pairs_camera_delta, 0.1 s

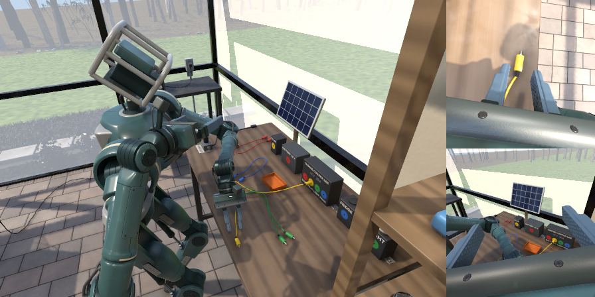R -60 -72 679, 53 -41 74, 83 8 -56, 110. L 41 272 922, 18 98 -6, -97 17 -15, 31. Base. Camera 1575, -6 -85 -52

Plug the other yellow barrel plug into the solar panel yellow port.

R: position x=+0 y=+0 z=+0 | L: position x=+6 y=+23 z=-4 rotation rx=+0.0 ry=-0.6 rz=-0.9 | base forward=+0 left=+0 turn_left=+0.0
